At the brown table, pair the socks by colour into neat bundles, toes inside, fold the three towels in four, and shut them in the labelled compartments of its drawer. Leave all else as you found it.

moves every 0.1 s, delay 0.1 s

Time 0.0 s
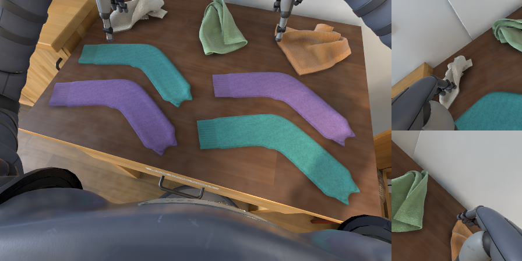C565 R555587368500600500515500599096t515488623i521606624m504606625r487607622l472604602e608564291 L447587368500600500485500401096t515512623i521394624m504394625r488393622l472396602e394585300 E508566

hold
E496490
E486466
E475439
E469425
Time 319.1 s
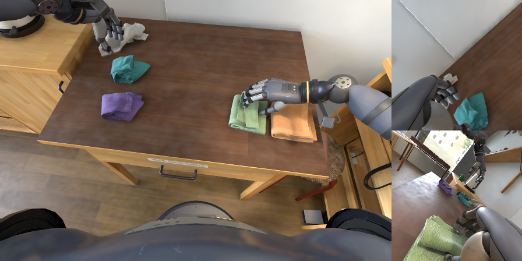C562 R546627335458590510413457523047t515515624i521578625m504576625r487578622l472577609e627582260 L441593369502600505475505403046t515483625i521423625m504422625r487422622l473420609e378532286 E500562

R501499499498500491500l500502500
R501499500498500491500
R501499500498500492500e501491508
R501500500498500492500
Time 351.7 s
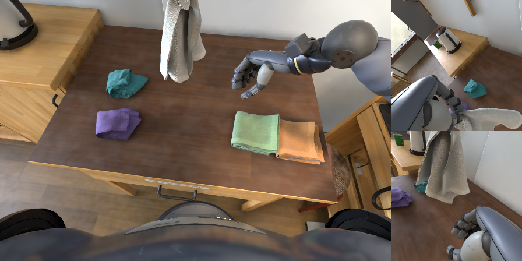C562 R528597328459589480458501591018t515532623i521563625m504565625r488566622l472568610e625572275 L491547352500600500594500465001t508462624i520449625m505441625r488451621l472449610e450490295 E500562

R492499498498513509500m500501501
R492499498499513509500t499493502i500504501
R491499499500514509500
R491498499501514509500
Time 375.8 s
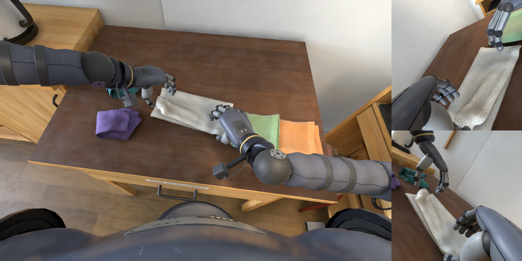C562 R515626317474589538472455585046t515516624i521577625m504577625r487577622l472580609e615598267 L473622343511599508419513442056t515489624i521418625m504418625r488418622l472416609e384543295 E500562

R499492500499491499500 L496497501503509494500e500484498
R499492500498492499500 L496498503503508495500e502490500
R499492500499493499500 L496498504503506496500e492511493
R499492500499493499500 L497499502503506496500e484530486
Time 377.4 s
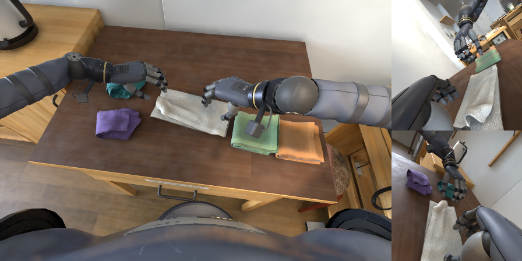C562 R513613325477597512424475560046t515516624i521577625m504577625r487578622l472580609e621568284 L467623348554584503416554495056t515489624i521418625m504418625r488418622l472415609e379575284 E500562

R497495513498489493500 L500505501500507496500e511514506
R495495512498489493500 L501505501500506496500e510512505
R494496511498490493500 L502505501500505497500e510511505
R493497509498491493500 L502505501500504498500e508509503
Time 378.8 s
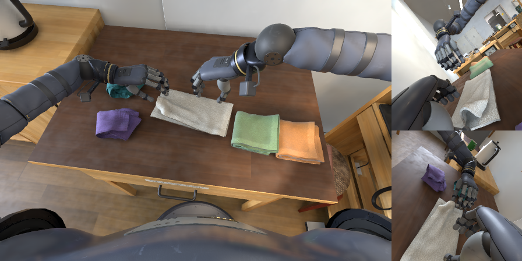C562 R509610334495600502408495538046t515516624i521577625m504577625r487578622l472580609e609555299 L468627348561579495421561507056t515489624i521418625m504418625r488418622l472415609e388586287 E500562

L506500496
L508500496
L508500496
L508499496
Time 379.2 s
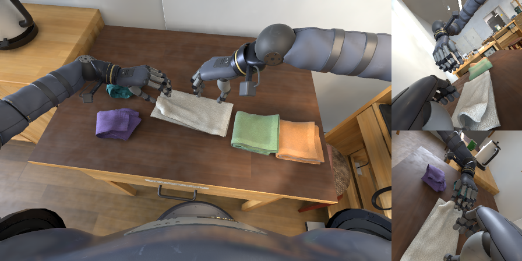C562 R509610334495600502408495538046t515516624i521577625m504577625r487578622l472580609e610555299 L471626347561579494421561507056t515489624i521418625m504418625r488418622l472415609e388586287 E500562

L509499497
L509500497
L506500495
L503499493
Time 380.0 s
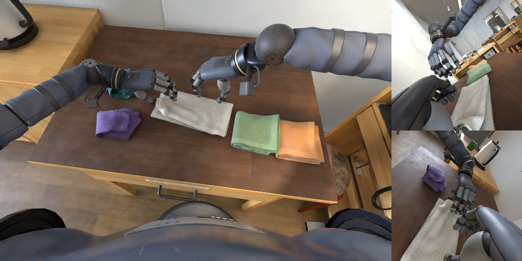C562 R509610334495600502408495538046t515516624i521577625m504577625r487578622l472580609e610555299 L475625341562579494422562507056t515489624i521418625m504418625r488418622l472415609e386587284 E500562

L497497492
L496497492
L496497492
L496498492
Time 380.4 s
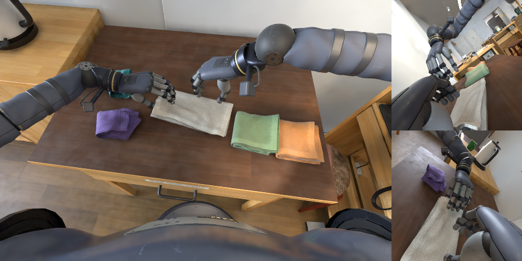C562 R509610334495600502408495538046t515516624i521577625m504577625r487578622l472580609e610555299 L474624338561579494422562507056t515489624i521418625m504418625r488418622l472415609e384586282 E500562

L495499492e493494495
L495499491
L495499492
L495499492
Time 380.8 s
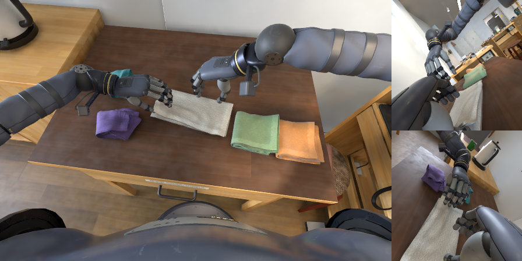C562 R509610334495600502408495538046t515516624i521577625m504577625r487578622l472580609e610555299 L472623334562579494422562507056t515489624i521418625m504418625r488418622l472415609e381584279 E500562

L494499493
L494499493
L495499494
L496500495
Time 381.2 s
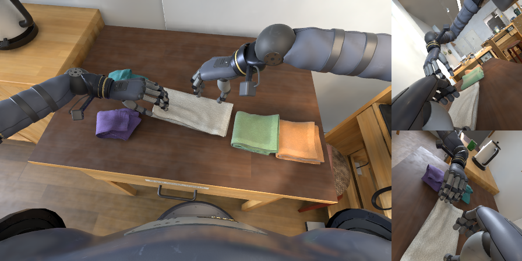C562 R509610334495600502408495538046t515516624i521577625m504577625r487578622l472580609e610555299 L469623331562579494422562507056t515489624i521418625m504418625r488418622l472415609e378583276 E500562

L497500496
L498500497
hold
L499500500
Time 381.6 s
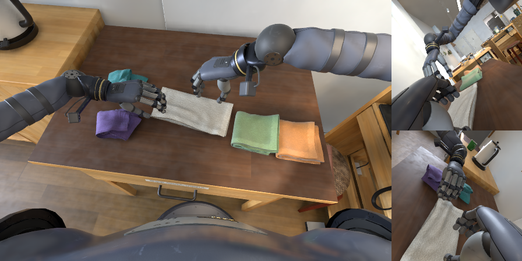C562 R509610334495600502408495538046t515516624i521577625m504577625r487578622l472580609e610555299 L468623329562579494422562507056t515489624i521418625m504418625r488418622l472415609e377583274 E500562

hold
hold
R499500500 L498494499500499501500
R498500501500499500500 L494488499500498503500
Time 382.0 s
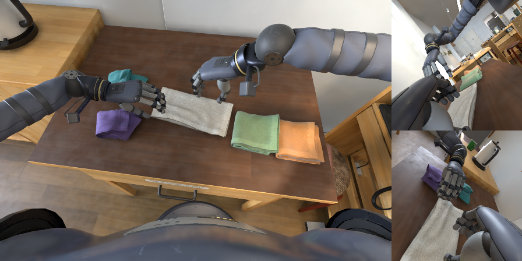C562 R509610334495600502408495538046t515516624i521577625m504577625r487578622l472580609e610555299 L467623329562579494422562507056t515489624i521418625m504418625r488418622l472415609e377583274 E500562

R496500501 L490481499500497504500
R494499501499499501500 L487477499500496505500
R492500502499498501500 L484476499500495506500
R491500503500498500500 L482477500500494506500
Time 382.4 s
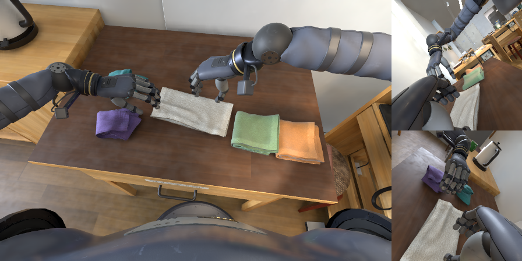C562 R508609335495600502407495537046t515516624i521577625m504577625r487578622l472580609e608555300 L463616329557582497418557504056t515489624i521418625m504418625r488418622l472415609e373577271 E500562

R491501503 L481478502500493507500
R490501504500499499500 L480480503500491508500
R490501504500498499500 L481482503499490507500
R489501504 L481483504499490507500
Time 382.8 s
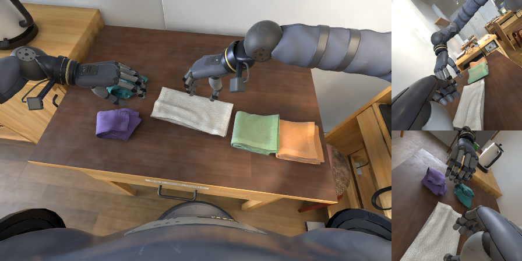C562 R504610336495600501406495534046t515516624i521577625m504577625r487578622l472580609e604556303 L454606330547588503412548494056t515489624i521418625m504418625r488418622l472415609e367567265 E500562

R488503505500499500500 L480484505499491507500
R488503505500498500500 L480485506499490507500
R487503505 L480486507498490508500
R485504506500499499500 L480487507498490508500
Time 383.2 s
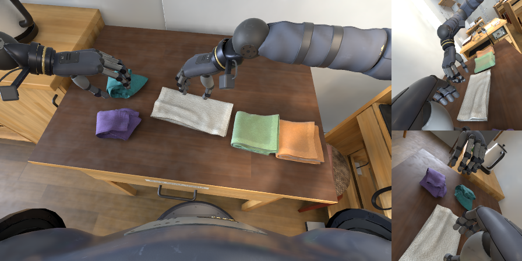C562 R498611338496600501405496532046t515516624i521577625m504577625r487578622l472580609e599557307 L445599333537593508410538479056t515489624i521418625m504418625r488418622l472415609e364560259 E500562

R482505507e482500510 L479488508498490507500
R480507507500499500500e480501510 L478488509497491507500
R478510507500499500500 L478489510497491507500
R477512507500499500500 L479490511497491507500
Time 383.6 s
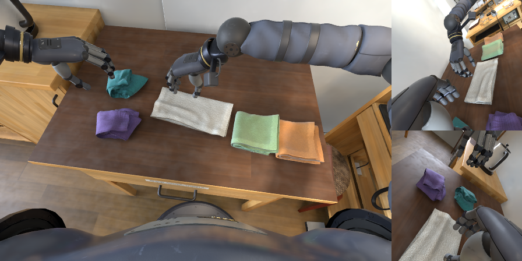C562 R491613341497600501405497530046t515516624i521577625m504577625r487578622l472580609e591557311 L435594336524597509410526465056t515489624i521418625m504418625r488418622l472415609e363556257 E500562

R479512507 L482492511497493506500
R482510506500499500500 L486494510498494505500
R486507504 L490496507498495504500
R490505503 L493497504499497503500
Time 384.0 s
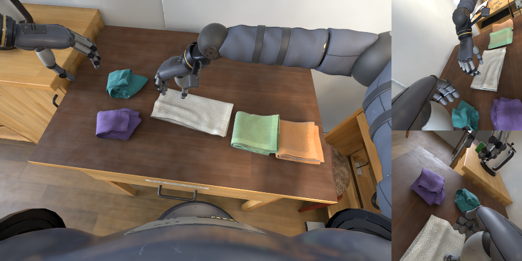C562 R481619344497600500404497529046t515516624i521577625m504577625r487578622l472580609e581561315 L427590341515599507413516453056t515489624i521418625m504418625r488418622l472415609e363555258 E500562

L497498502
L499499500
hold
R500500500
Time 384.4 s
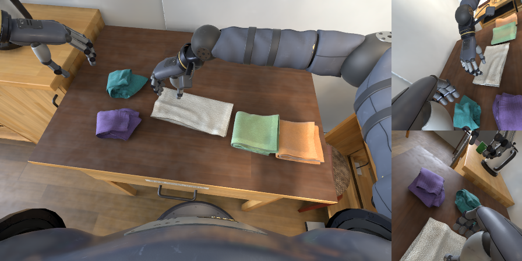C562 R479620345497600500404497529046t515516624i521577625m504577625r487578622l472580609e579562315 L424589342512599507414514451056t515489624i521418625m504418625r488418622l472415609e363555259 E500562

hold
R497503501
R495507502501500500500
R494513502501501499500
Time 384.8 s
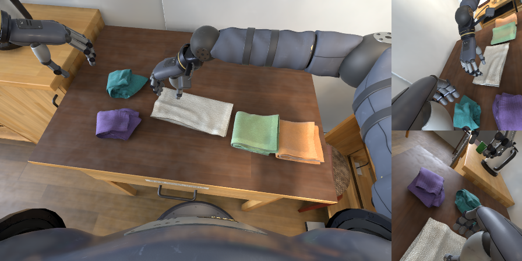C562 R478621346497600500404497529046t515516624i521577625m504577625r487578622l472580609e578562315 L424590342512599507414514451056t515489624i521418625m504418625r488418622l472415609e363555259 E500562

R494516502
R496517502
R499515501e496506500
R500511500e498503500 L501500500e500497500
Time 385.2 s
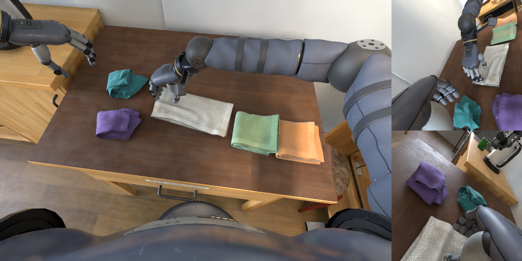C562 R476628346498600501404498530046t515516624i521577625m504577625r487578622l472580609e575566316 L424590342512599507414514451056t515489624i521418625m504418625r488418622l472415609e363555259 E500562

R500507500
R500504500
hold
hold
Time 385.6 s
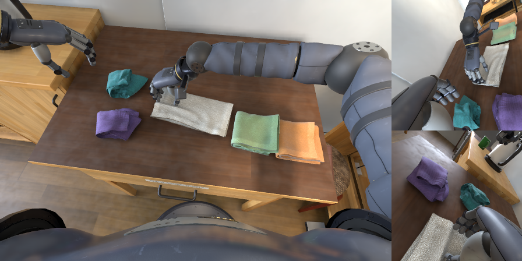C562 R476631347498600501405498530046t515516624i521577625m504577625r487578622l472580609e574567316 L424590342512599507414514451056t515489624i521418625m504418625r488418622l472415609e363554259 E500562

R500500499
R500501499
R501502500
R500502500
R500502500
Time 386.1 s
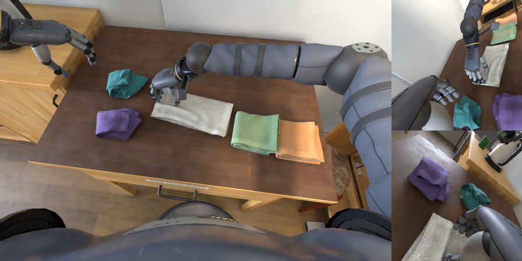C562 R476631346498600501405498530046t515516624i521577625m504577625r487578622l472580609e574567315 L424589342512599507414514451056t515489624i521418625m504418625r488418622l472415609e363554259 E500562

R500502500
R500502500
R500503500
hold
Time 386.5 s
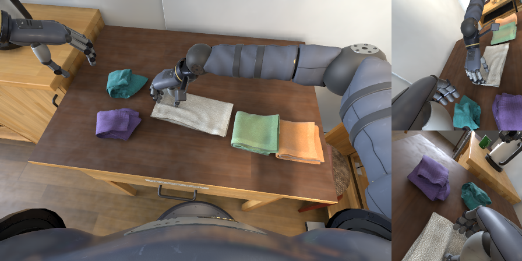C562 R476632346498600501405498530046t515516624i521577625m504577625r487578622l472580609e574568315 L424590342512599507414514451056t515489624i521418625m504418625r488418622l472415609e363554259 E500562

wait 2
R501501500t500506500i500495500m500496500r500495500l500494500
R502502500
R502503499t500506500i500495500m500496500r500494500l500494500
R502503499t500505500i500495500m500496500r500494500l500494500
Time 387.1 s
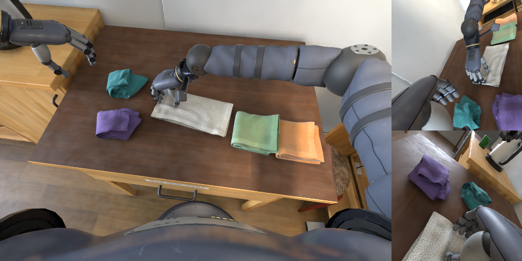C562 R476633347498600501405498530040t515519624i521574625m504574625r487574622l472575609e574568315 L424590342512599507414514451056t515489624i521418625m504418625r488418622l472415609e363554259 E500562

R502503499i500495500m500496500r500494500l500494500
R503503499t500505500i500495500m500496500r500494500l500495500
R503504499t500505500i500495500m500496501r500494500l501495500
R503504500t500505500i500495500m500496501r500494500l501495500
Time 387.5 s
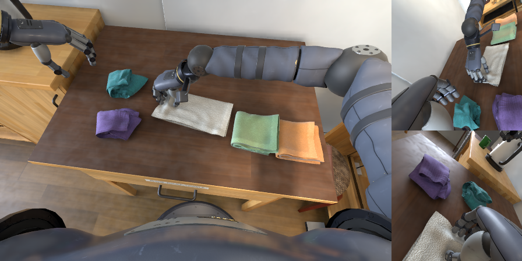C562 R477633346498600501405498530031t515523625i521569625m504570625r487567622l472568609e575568315 L424589342512599507414514451056t515489624i521418625m504418625r488418622l472415609e363554259 E500562

R503504500t500506500i500495500m500496500r500494500l500495500
R503504499t500506500i500494500m500495500r500494499l500495500
R503504499t500507500i500494500m500495500r500494499l500495500
R503505499t500507499i500494499m500495500r500494500l500495500
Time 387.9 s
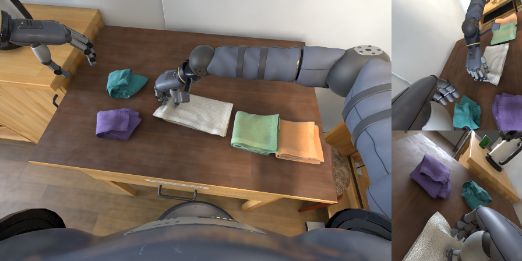C562 R478633346498600501405497530022t515527625i521563626m504564625r487560622l472562609e576568315 L424589342512599507414514451056t515489624i521418625m504418625r488418622l472415609e363554259 E500562

R503505499t500508499i500493499m500495500r500495500l500495500
R503505499t500503499m500495500r500494500l500495500
R503505500i500494500m500495500r500494500l500495500
R503504500i500494500m500495500r500494500l500495500
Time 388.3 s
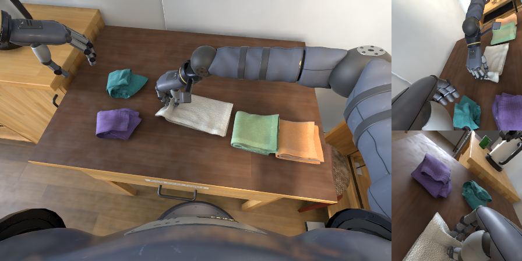C562 R478633346498600501404497530012t514531625i521558626m504558625r487553622l472555609e577568315 L424589342512599507414514451056t515489624i521418625m504418625r488418622l472415609e363554259 E500562

R504505499i500493500m500495500l500495500
R505505499i500492499m500494500r501497499
Ri500492498m500494500
Ri500497499m500493499
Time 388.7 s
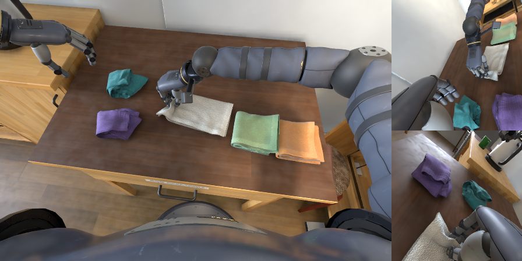C562 R479633346497600502404497529009t515529625i521553627m504554626r487548622l472549609e578568315 L424589342512599507414514451056t515489624i521418625m504418625r488418622l472415609e363554259 E500562

Rt501510498i499494498m500497498
Rt502523493i498488495m500494496
Rt504535487i498482492m501491495
Rt505538484i498479490m501490495
hold
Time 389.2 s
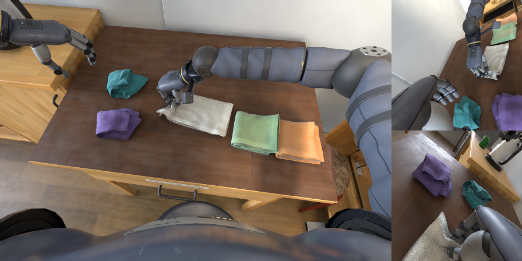C562 R479633346498600501404497529005t514531625i520551626m504551626r488548622l472549609e578568315 L424589342512599507414514451056t515489624i521418625m504418625r488418622l472415609e363554259 E500562

Rm500489494
Rt505536483i498478489m500488494
hold
hold
R503501499500500501500
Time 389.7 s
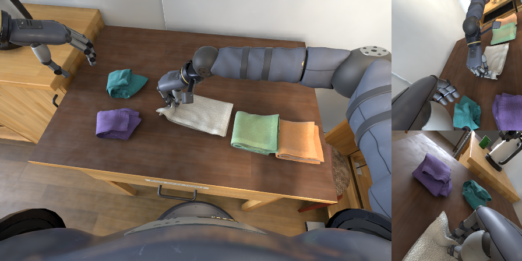C562 R479633346498600501404497529004t514532624i521551626m503551626r488548622l472549609e578568315 L424589342512599507414514451056t515489624i521418625m504418625r488418622l472415609e363554259 E500562

R505497499500500502500
R506492498500500503500t505536484
R508487498501500505500
R509485498502500506500
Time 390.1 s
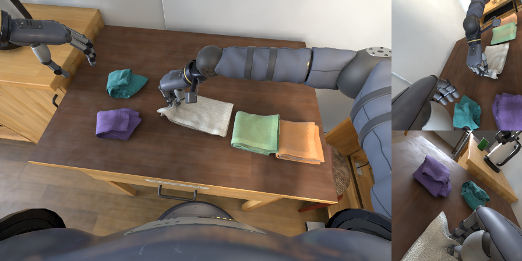C562 R481631345495600502405495529004t515533624i521551626m503551626r488548622l472549609e581568313 L424590342512599507414514451056t515489624i521418625m504418625r488418622l472415609e363554259 E500562

R510486497502500506500
R511487496501500506500
R512488496501500507500
R513489496502500507500
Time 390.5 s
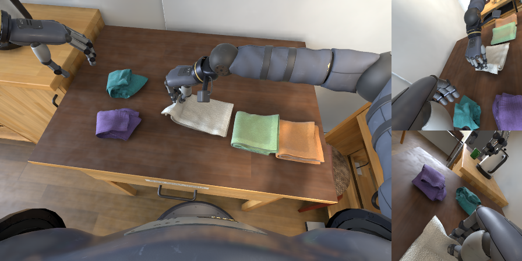C562 R485625344486599504406485529003t515533624i521552626m503552626r488548622l472549609e589567310 L424589342512599507414514451056t515489624i521418625m504418625r488418622l472415609e363554259 E500562

R513490496502500507500
R514491496502500507500
R515493495502500507500
R515496495502500508500
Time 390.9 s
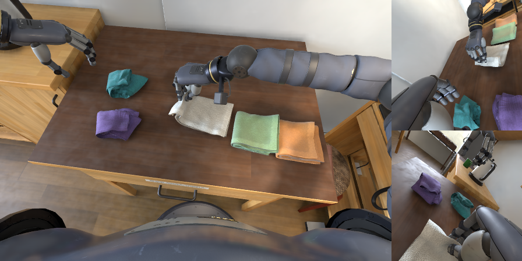C562 R491620342475597508408474529003t515534624i522552626m503552627r488548622l472549609e599568305 L424589342512599507414514451056t515489624i521418625m504418625r488418622l472415609e363554259 E500562

R515498496502500508500m502487493
R514500495502500508500
R514502495502500508500e516504485
R513503495502500508500t505535484
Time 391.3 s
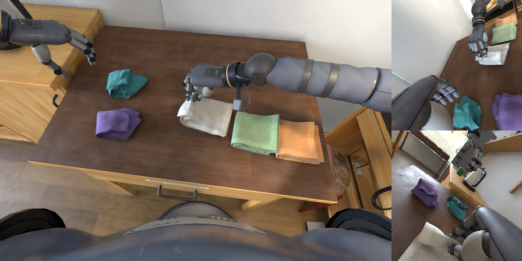C562 R497619340464593511412462527003t515534624i522552626m501552627r488548622l472549609e607571298 L424589342512599507414514451056t515489624i521418625m504418625r488418622l472415609e363554259 E500562

R513505496502500508500
R513506496503500508500
R513506497503500508500
R512507497502500508500
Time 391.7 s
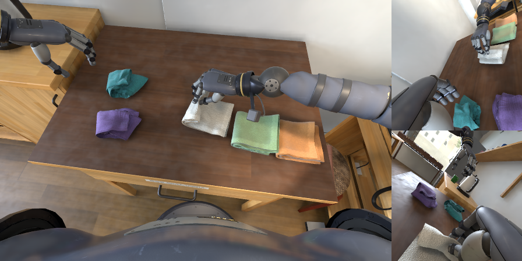C562 R502620338453587514417451526003t515535624i522553626m501552627r488548622l472549609e614575289 L424589342512599507414514451056t515489624i521418625m504418625r488418622l472415609e363554259 E500562

R512508496502500508500
R511508496503500507500
R509508497503500506500
R507507498502500505500
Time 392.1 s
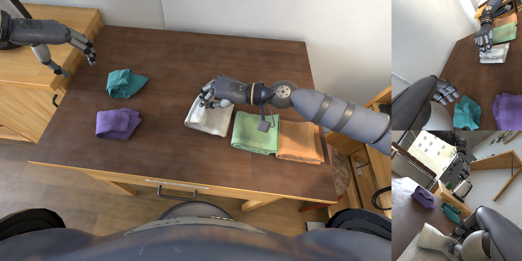C562 R507623337443580517423440524003t515535624i522553627m501552627r488548622l472549609e616588278 L424589342512599507414514451056t515489624i521418625m504418625r488418622l472415609e363554259 E500562

R505505499501500504500e500509490
Re500503496
hold
hold
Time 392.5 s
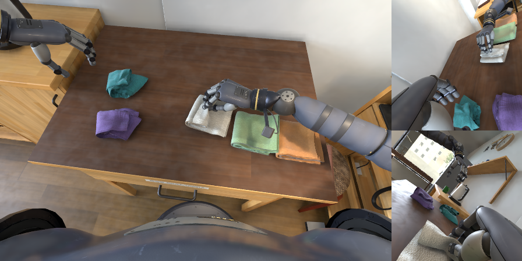C562 R509625336439577519427436523002t515535624i522553627m501553627r488548622l472549609e616593273 L424589342512599507414514451056t515489624i521418625m504418625r488418622l472415609e363554259 E500562

hold
R500500499499500496500t504529487i497479491m504490494r500502500l500503501
R501500499498500492500t502511496i499497498m503502498r499510501l498513502
R502499499497500491500t500489500i499516500m502521501r499524501l499525501
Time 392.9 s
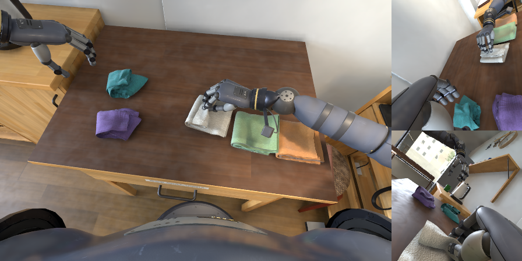C562 R509625336442579518424439523003t515535624i523553627m503554627r487550622l472551610e616591274 L424589342512599507414514451056t515489624i521418625m504418625r488418622l472415609e363554259 E500562

R502499499497500492500t499481501i499521500m501521499r500526500l501525499
R502499499498500492500t500478501i499520499m501518498r501518499
R502499499497500491500t500488500i499512498l502508499
R502499499497500491500t500497500i500504499m500503499
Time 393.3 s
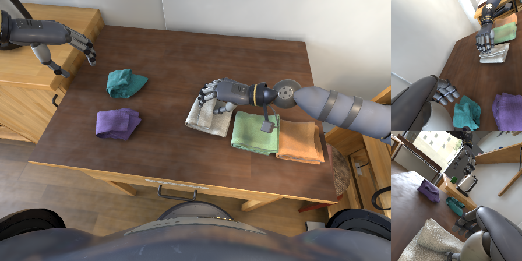C562 R511626335453587514417451526044t515517625i521575626m504576626r487576622l472577610e618580281 L424589342512599507414514451056t515489624i521418625m504418625r488418622l472415609e363554259 E500562

R501499499497500492500e499475515
R501499499497500492500t500501500
R501499500498500491500
R501499500498499491500
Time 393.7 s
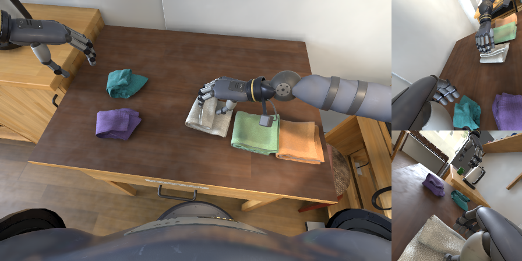C562 R512625335465593511411463528046t515516625i521577625m504578625r488578622l473580610e618570287 L424589342512599507414514451056t515489624i521418625m504418625r488418622l472415609e363554259 E500562

R501499500497500491500
R501499500497500491500
R501499499497500492500
R501499499497500492500e493488510
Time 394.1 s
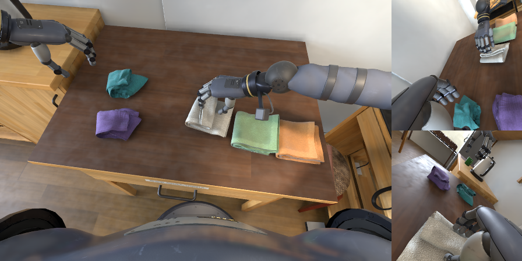C562 R513625335479598506407478529046t515516624i521577625m504578625r488578622l473580610e615564293 L424589342512599507414514451056t515489624i521418625m504418625r488418622l472415609e363554259 E500562

R501499500498500492500
R501499500499500495500
hold
R500500500
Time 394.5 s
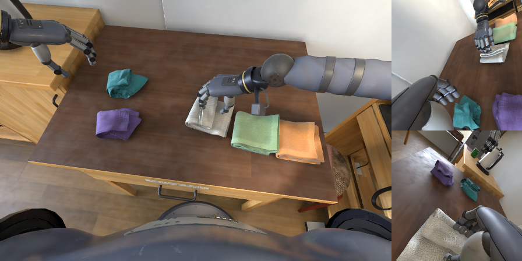C562 R514625335486599504405486529046t515516624i521577625m504578625r488578622l473580610e613560295 L425590342512599507414514451056t515489624i521418625m504418625r488418622l472415609e363554259 E500562

hold
R500499500500500499500t500496500i500504500m500504500r500504500l500504500
R500496500499500497500t500493500i500507500m500507500r500507500l500506500
R500492500499500496500l500506499
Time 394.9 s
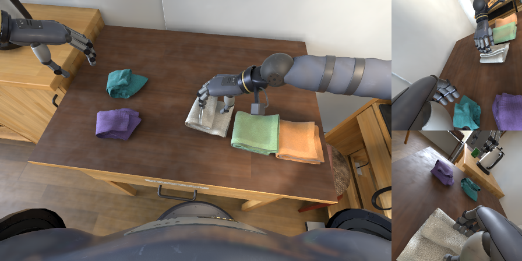C562 R514625335488599504405487529050t515514624i521579626m504580625r488580622l473582610e613560295 L424589342512599507414514451056t515489624i521418625m504418625r488418622l472415609e363554259 E500562

R500487500498500493500m500503500
R500485500497500491500
R499486501497500490500
R497489501497500490500
